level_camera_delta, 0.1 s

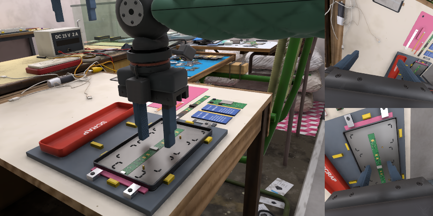R -24 216 409, 0 100 0, 82 0 -57, 46. L -235 18 741, 0 100 0, 88 0 -48, 110. Camera 253, -2 37 93, 100 6 0

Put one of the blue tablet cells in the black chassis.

R525494530500500500500 L500500500500500500500
